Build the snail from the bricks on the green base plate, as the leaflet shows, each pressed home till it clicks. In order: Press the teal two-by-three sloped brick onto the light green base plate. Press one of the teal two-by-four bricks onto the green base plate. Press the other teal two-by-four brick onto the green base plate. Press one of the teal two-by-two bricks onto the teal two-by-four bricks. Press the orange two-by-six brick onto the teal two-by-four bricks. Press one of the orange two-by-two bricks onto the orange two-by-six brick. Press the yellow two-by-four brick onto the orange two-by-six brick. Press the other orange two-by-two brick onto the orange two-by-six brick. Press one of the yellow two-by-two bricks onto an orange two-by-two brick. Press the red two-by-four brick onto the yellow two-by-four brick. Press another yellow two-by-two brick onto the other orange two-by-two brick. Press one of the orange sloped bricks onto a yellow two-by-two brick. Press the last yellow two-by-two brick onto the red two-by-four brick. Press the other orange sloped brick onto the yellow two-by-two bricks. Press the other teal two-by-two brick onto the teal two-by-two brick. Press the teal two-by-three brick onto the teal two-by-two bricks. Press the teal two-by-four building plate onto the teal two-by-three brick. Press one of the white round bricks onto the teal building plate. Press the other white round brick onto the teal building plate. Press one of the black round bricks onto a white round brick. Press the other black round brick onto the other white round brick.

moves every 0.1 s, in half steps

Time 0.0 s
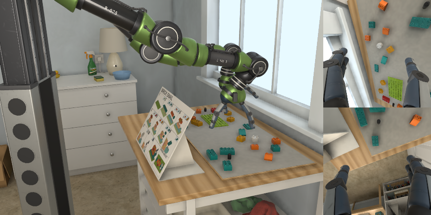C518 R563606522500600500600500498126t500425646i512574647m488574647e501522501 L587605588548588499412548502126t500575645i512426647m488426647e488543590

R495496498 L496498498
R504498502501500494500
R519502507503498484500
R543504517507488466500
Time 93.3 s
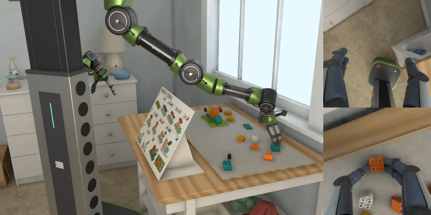C518 R628652587531595496502495400027t500478644i512521646m488522646e532567586 L403626738500598521596506473126t500575645i512426647m488426647e361605657

Rt500529487i500477491m500477491
Rt500526488
Rt500525489
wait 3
Rt500524490i500478492
R496496500
hold
Rm500478491
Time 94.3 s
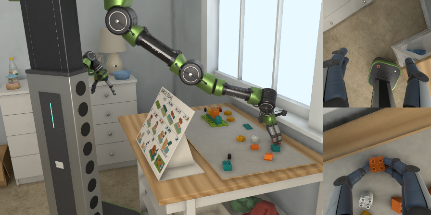C518 R628652587531595496502495400025t500479644i512521646m488521646e532568586 L403626738500598521596506473126t500575645i512426647m488426647e361605657

R497496501t500523490
Ri500479492
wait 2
R496494498 L497496501
R496484498e500486500 L497486501e501486503
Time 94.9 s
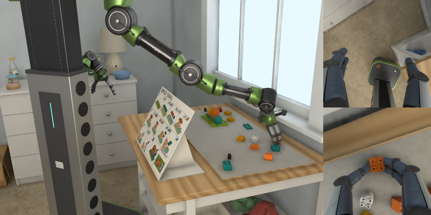C518 R628651587531595496502495400025t500479644i512521646m488521646e531568587 L403626739500598521596506473126t500575645i512426647m488426647e361605657

R496468498e503468499 L498470499e500470500
R498450499e502452501 L496452498e500454500
R496436500e497452501 L496438498e501448503
R496432500e495454502 L496434498e502446505
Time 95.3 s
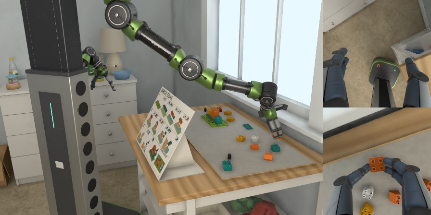C518 R628643587531595496502495400025t500479644i512521646m488521646e531563587 L403618738500598521596506473126t500575645i512426647m488426647e361599657

R496436500e496452500 L498438499e502446505
R497440501e500448500 L498444499e501448503
R498444499e502446501 L498446499e501448503
R498446499e503446499 L498448499e502448501
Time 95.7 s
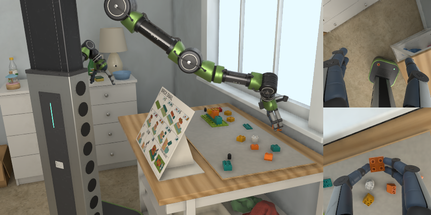C518 R628635587531595496502495400025t500479644i512521646m488521646e530555587 L403609738500598521596506473126t500575645i512426647m488426647e361590657

R496448498e503444499 L498450499e500448500
R496448498i500478491e503442499 L498450499e500446500
R496444498e503442499 L496448500e500446500
R498444499e504442500 L496448500e500446500
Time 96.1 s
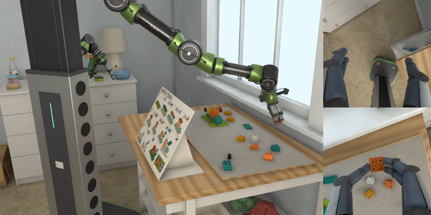C518 R628626587531595496502495400025t500479644i512521646m488521646e530546587 L403601738500598521596506473126t500575645i512426647m488426647e361581657

R497452501e507438499 L496456498e499448497
R497468501e510446498 L498470499e498458495
hold
hold
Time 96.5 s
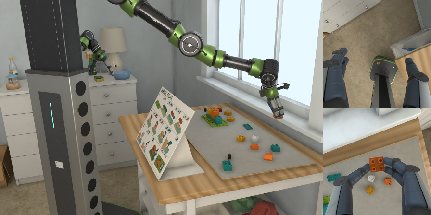C518 R628620587531595496502495400025t500479644i512521646m488521646e531537587 L403595739500598521596506473126t500575645i512426647m488426647e361574657

hold
hold
hold
R484496510500482500500
R469498525500462500500 L496498498
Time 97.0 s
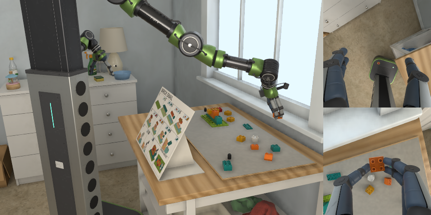C518 R628620588531595497507495400025t500479644i512521646m488521646e531537587 L403595739500598521596506473126t500575645i512426647m488426647e361574657

R440500550500428500500
R415502571499402497500
R409504584497380497500
R413506590496370494500
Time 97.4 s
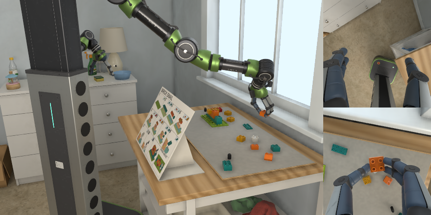C518 R615621599530595513558493419025t500479644i512521646m488521646e526544590 L403595738500598521596506473126t500575645i512426647m488426647e361574657

R426508589494366493500
R431510589493364492500
R436510587492364494500
R437508585493364497500
